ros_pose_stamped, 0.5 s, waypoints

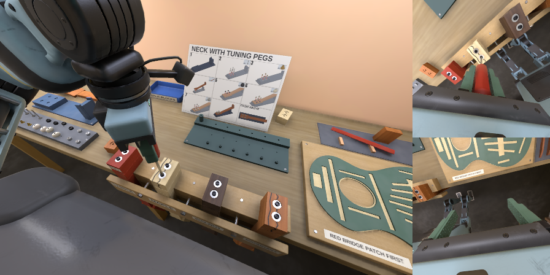R 291 -365 303, 0 0 -100, 0 -100 0, 110. L 318 190 214, 0 1 -100, -80 -60 -1, 26. Base. Head 20 48. Camera 188 27 448, 63 23 -74, 34 -94 0
right_pose: {position: {x: 0.2911, y: -0.3652, z: 0.3025}, orientation: {x: 1.000, y: 0.000, z: 0.001, w: 0.000}}
right_gripper: {position: 0.1100}
left_pose: {position: {x: 0.3182, y: 0.1897, z: 0.2142}, orientation: {x: -0.896, y: 0.444, z: 0.003, w: 0.005}}
left_gripper: {position: 0.0262}
base: {forward: 0.0000, left: 0.0000, turn_left: 0.000}
head: {pan: 0.350, tilt: 0.839}

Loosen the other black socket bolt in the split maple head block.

right_pose: {position: {x: 0.2911, y: -0.3652, z: 0.3023}, orientation: {x: 1.000, y: 0.000, z: 0.001, w: 0.000}}
left_pose: {position: {x: 0.3177, y: 0.1905, z: 0.2109}, orientation: {x: -0.896, y: 0.444, z: 0.003, w: 0.006}}
left_gripper: {position: 0.0000}
base: {forward: -0.0001, left: 0.0002, turn_left: 0.000}
head: {pan: 0.349, tilt: 0.839}
